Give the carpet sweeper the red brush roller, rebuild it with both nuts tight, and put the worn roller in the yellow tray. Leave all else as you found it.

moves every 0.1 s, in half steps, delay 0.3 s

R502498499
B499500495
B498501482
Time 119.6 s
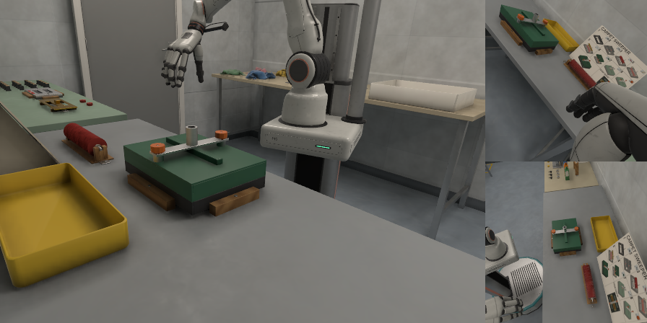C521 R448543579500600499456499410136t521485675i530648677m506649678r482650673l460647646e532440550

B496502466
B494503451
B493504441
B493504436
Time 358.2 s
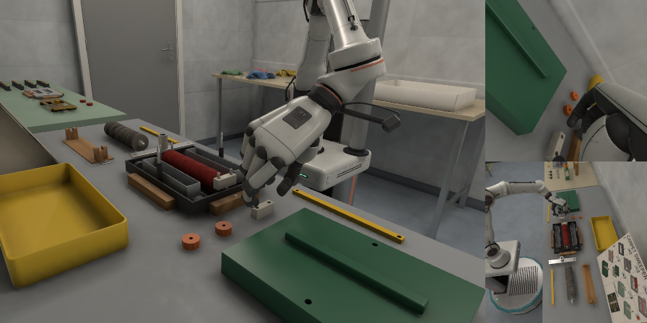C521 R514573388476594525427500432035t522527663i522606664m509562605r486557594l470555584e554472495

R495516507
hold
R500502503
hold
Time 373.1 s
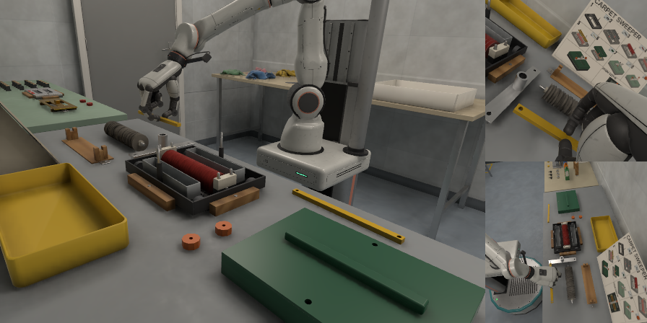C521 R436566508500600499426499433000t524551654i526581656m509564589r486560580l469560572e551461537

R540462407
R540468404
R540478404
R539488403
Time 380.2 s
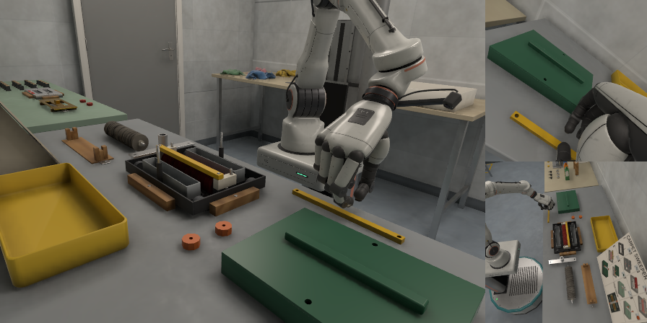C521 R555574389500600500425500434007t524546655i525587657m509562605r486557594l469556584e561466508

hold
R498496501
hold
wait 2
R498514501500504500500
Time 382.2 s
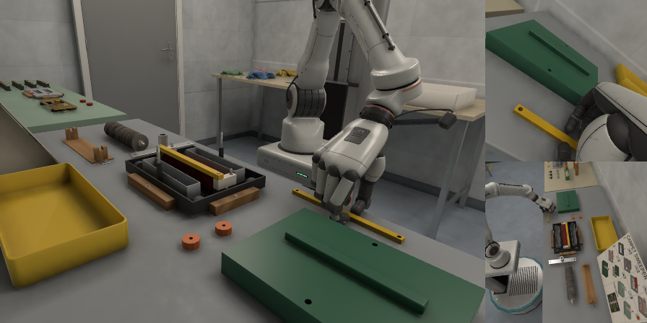C521 R554583389500600500423500436003t524548655i525585657m509562605r486557594l469556584e562468503

Rt500502498i500497499m500500499r500500498l501500499
Rt501507496i501493497m500500495r500500496l501501496
Rt501510495i502491495r500500496
R500498503m500500495r500500496l501501496
R500488503t501510496i501491496m500500496r500500496l501501497
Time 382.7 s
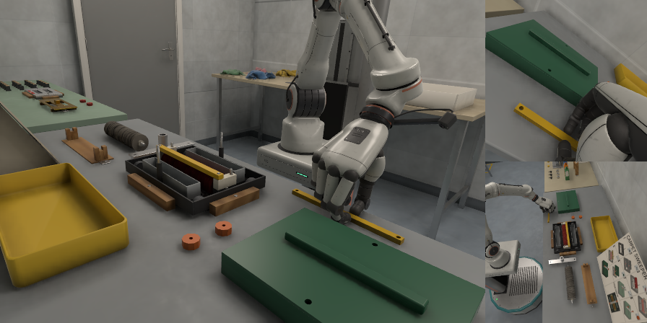C521 R554583389500600500423500436001t524550655i526582656m509562605r486557593l469556584e562468503

R500474503i501491496m500500496r500501496l501501497
R498458501m500500496r500501496l500501497
R498448501m500500496r500501496l500501497
R498444501m500500496r500501496l500501497
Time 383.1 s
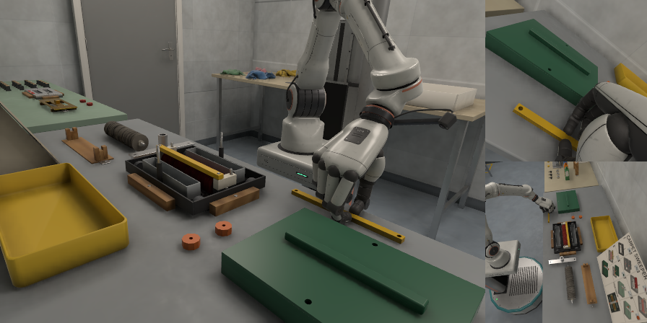C521 R554582389500600500423500436000t525551654i526581656m509562598r486557587l470557578e561468505

R501446502m500500496r499501496l500501497
R501468502
Rm500502498r499502498
R498500501
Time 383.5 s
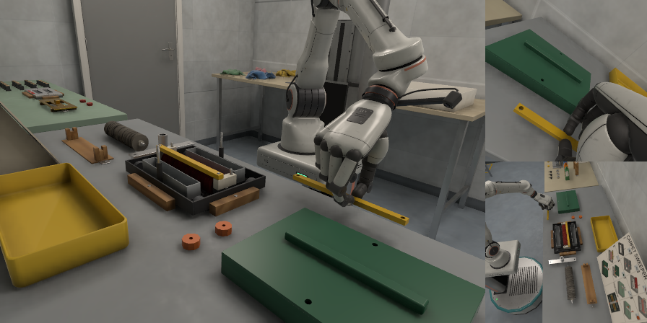C521 R554571389500600500423500436000t524551654i526581656m509562592r486558582l470559574e561466509

hold
R492494506
R463482521
R428468536
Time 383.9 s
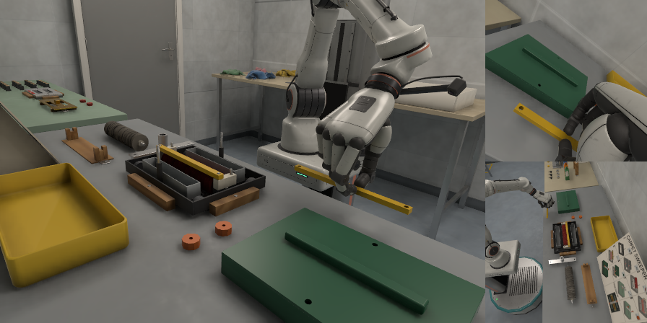C521 R554568389500600500423500436000t524551654i526581656m509563590r485560580l469560573e561466509

R412460544
R409460547500498500500
R413462546
R413462546
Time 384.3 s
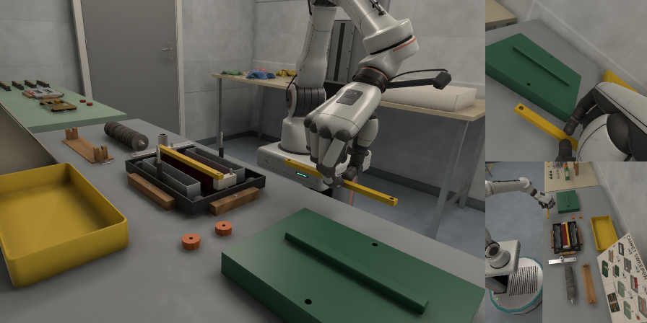C521 R547565393500600500423500436000t524551654i526581656m509564590r485560580l469560573e558464515

R412462547
R412466544501498502500
R410472545
R409482547
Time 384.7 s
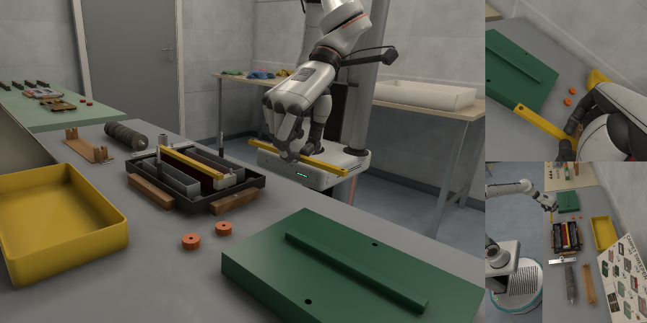C521 R527557402501600500424500435000t524551654i526581656m509564590r485560580l469560573e556462527

R406494549
R406502549500500503500
R407508548
R410514545500498503500
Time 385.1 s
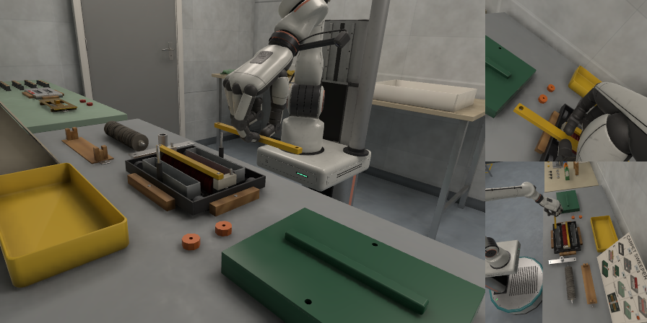C521 R507551412501600500425501434000t524551654i526581656m509564590r485560580l469560573e556461534

R425532538
R445546530
R470550517
R492544506
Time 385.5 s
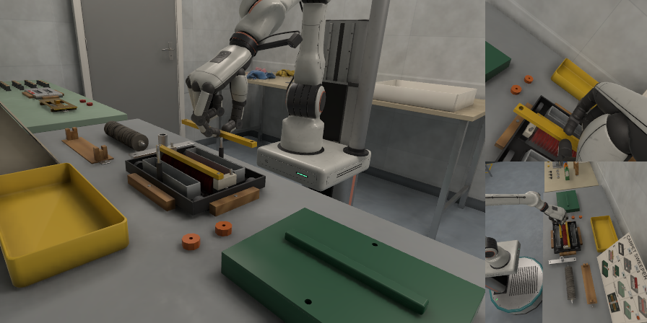C521 R485554423501600500426501433000t524551654i526581656m509564590r485560580l469560573e555461535

R501526502
hold
hold
hold
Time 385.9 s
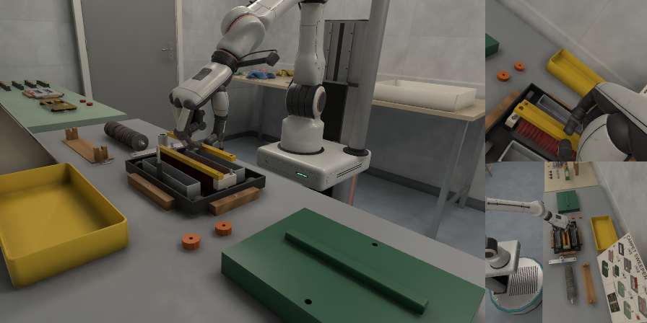C521 R479563426501600500426500433000t524551654i526581656m509564590r485560580l469560573e553461533

hold
R501500502
hold
hold
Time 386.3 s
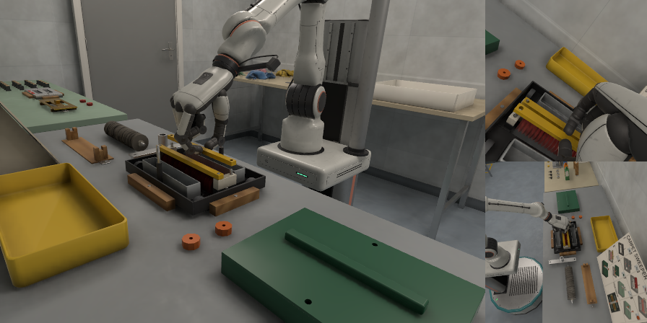C521 R479564426500600500426500433000t524551654i526581656m509564590r485560580l469560573e553461532

hold
R498506501
R500514503
R501520502
R501518502
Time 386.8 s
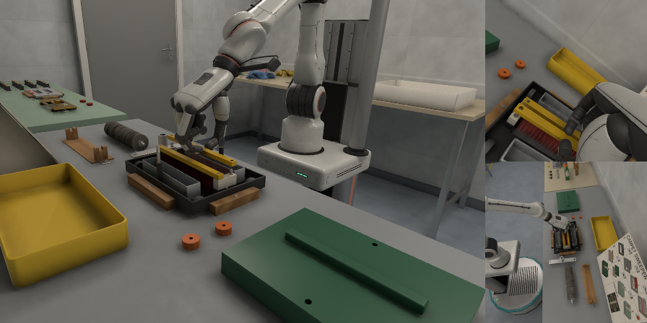C521 R479564426500600500426500433000t524551654i526581656m509564590r485560580l469560573e553461532

hold
R500504503
hold
hold
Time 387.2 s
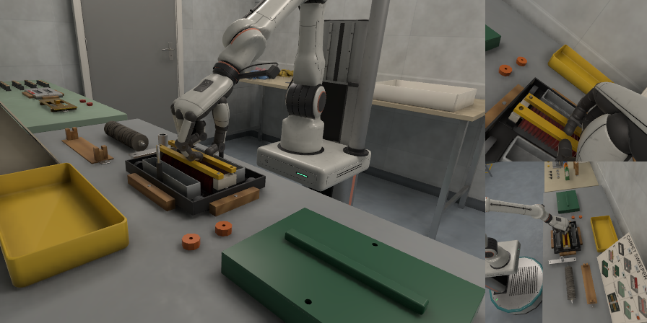C521 R479568426500600500426500433000t524551654i526581656m509564590r485560580l469560573e552462531

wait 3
Rt501507497i501493497
Rt500502499i500498499
Rt500499500i500501500
Rt500499500i500502500
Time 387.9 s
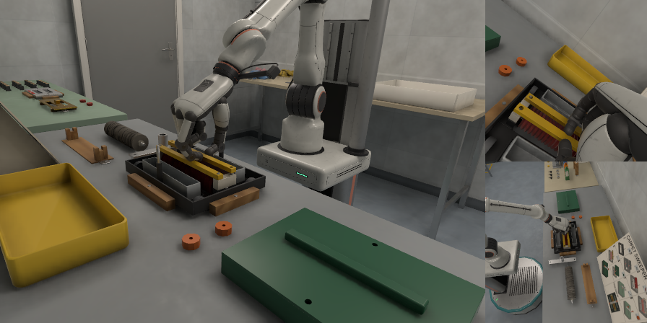C521 R479568426499600499426499433000t524551654i526581656m509564590r485560580l469560573e552462531

Rt500499500
hold
R501500502i499502501
R501486502
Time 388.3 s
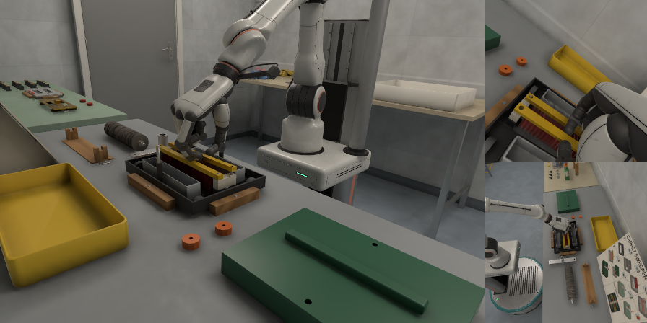C521 R479568426499600500426499433002t524549654i526582655m509564590r485560580l469560573e552462531

R500470500i499502501
R503452497m500499505r500499502l501498503
R509442495500498497500i500501500m500498510r501499505l500498503
R512432490m500498510r501499504l500497508
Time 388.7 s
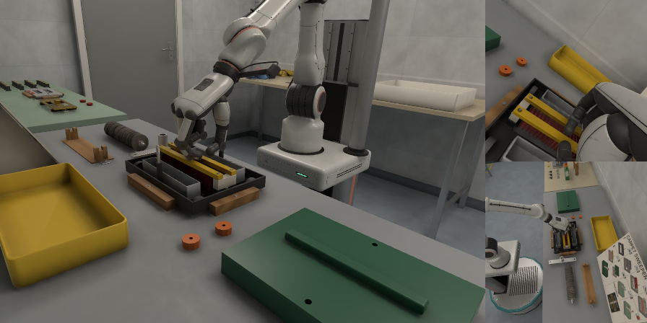C521 R479566426500600500426500433003t524549654i525584656m509564590r485560580l469560573e553462531

R512438490500496500500m499500508r501498509
R508464494m499499504l500500504
Rt500499500m500500503r499499506l501500502
Rm500501503r499500503l501500502
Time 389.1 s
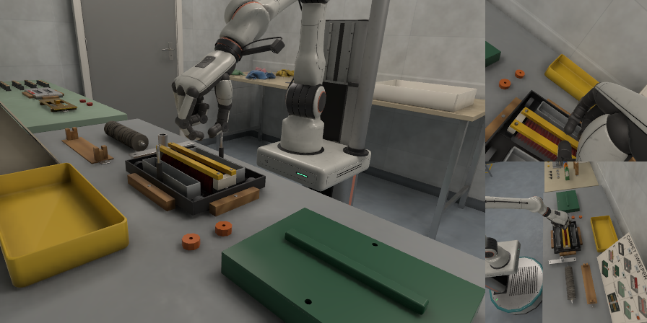C521 R481553424500600499426500432003t524549654i525585656m509561600r486559585l469556579e555461535

R500498503r499500502l501500502
Ri500500501
Rt500494507i499506508m500500508l500500501
Rt500476519i496528520m498508535
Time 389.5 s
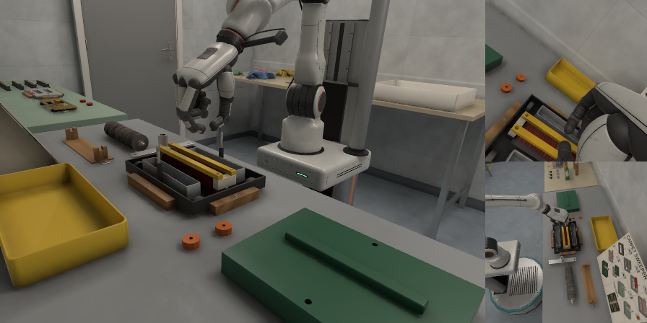C521 R482551423500600500427500431004t524548654i525585656m509562605r486557593l470556583e555461535

Rt500457522i504549520m498543563
Rt500449512i507550509m501574559l501499501
Rt497464501i504527499m503569532
Rt497482497i505511498m500540505
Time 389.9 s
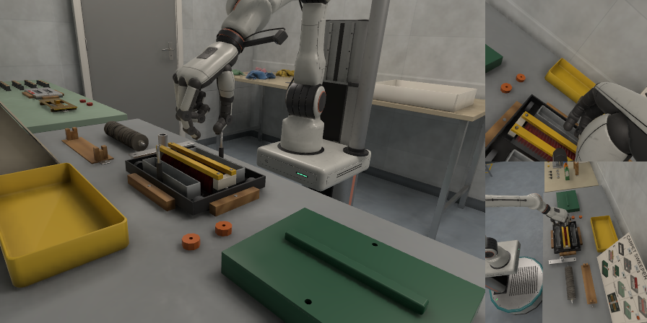C521 R482551423500600500427500431052t524522674i526621678m507570646r486557593l469556584e555461535

Rt498493498m500520500
hold
hold
R516500476t500505501i500499500m500499500
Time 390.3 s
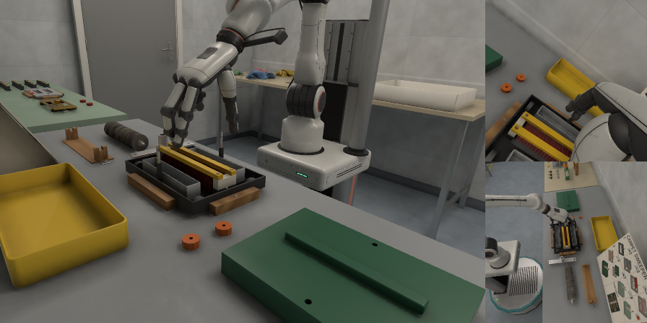C521 R482551423500600500427500431136t521486676i532649677m509641677r486557594l470555585e555461535

R532500450t500512502i500494501m500492500
R540502438t500516501i500489501m500488500
R540502441t500513500i500487500m500488500
R541500443t500510500i500489500m500488500
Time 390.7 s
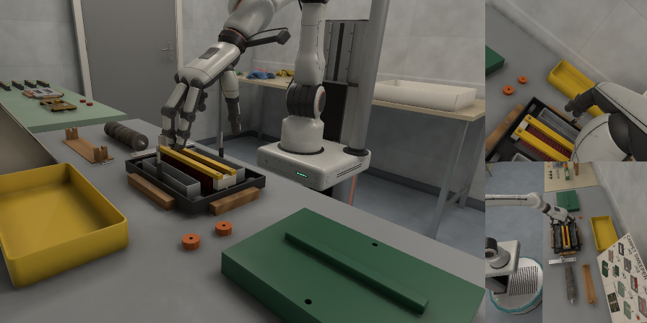C521 R484551419500600499427500432136t521488676i534647677m509648678r486557594l470555585e555461535

R539500444t500511500i500489500m500488500
R539500444t500514500i500488500m500488500
R538502443t500513500i500489500m500488500
R540500441t500510500i500489500m500488500
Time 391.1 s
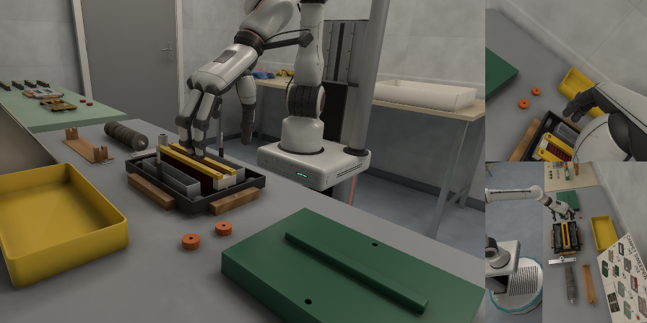C521 R494551405500600500427500432100t522507677i533629678m509629678r486557594l470555585e551462525

R539500444499500498500t500509500i500488500m500488500
R539500444t500508500i500488500m500488500
R538500443t500508500i500488500m500488500
R539500444t500509500i500487500m500488500
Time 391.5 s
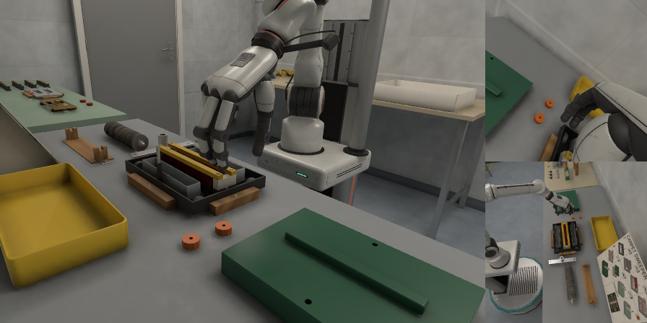C521 R502552393500600500427500432073t522521677i533615678m508615678r486557594l470555585e550464518

R538500445t500509500i500489500m500489500
R538500445t500509500i500494500m500495500
R538498443t500503500i500497500m501497500
R538498443t500499500
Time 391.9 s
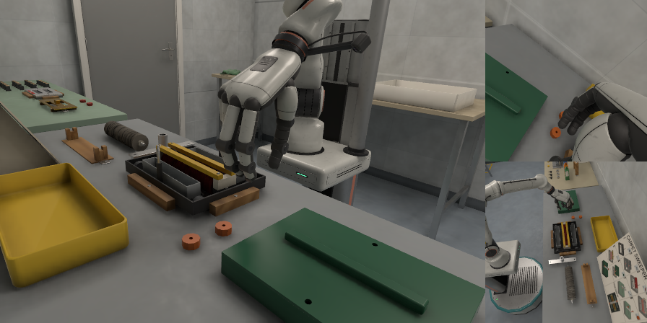C521 R511552380500600501427501432046t521532677i533598678m508599678r486557594l470555585e550467508

R539500444t500505499i500496499m500495499r500501499l500500499
R538500445t500502500i500500499m500499500r500501500l501500500
R538500445i500501500l500500501
R541500443r500500501l500500501
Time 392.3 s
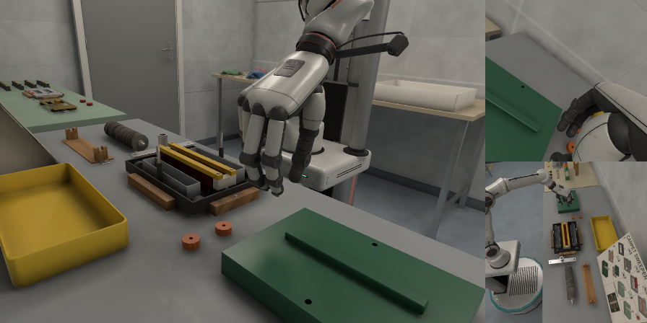C521 R519553367501600501427501432036t521536677i533594678m509594678r486557594l470555585e551471497

R538500443
R538498443
R538500445
R536506449
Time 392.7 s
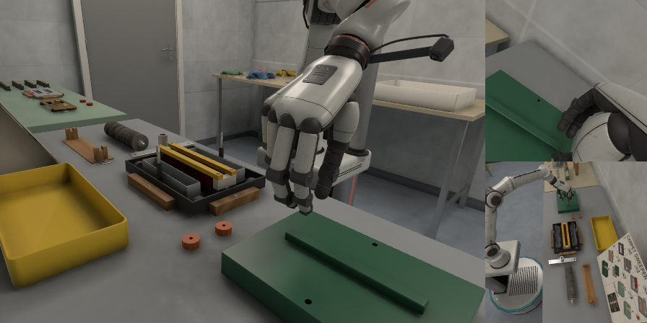C521 R528553354501600501427501432034t521539677i534594678m509594678r486557594l469555585e553478485

R530512457
R518520472
R510526487
R505518496
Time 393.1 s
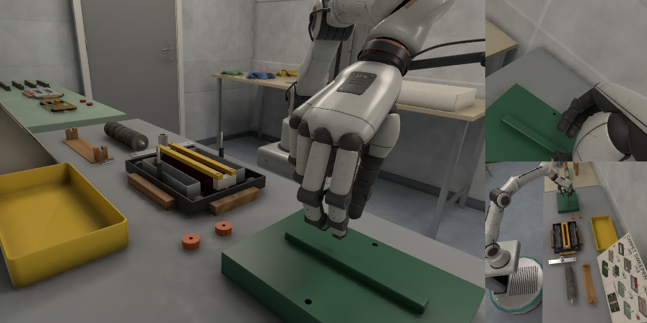C521 R536555342500600501427501432034t521539677i534594678m509594678r486557594l469555585e556488473

hold
hold
hold
hold
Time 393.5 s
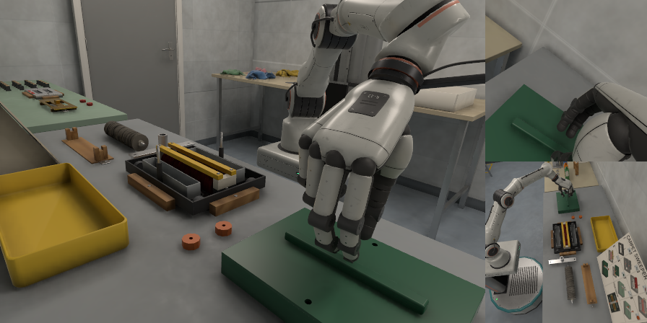C521 R538559339500600500427501432034t521539677i534594678m509594678r486557594l469555585e557493469

hold
R498496504
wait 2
R500496503
hold
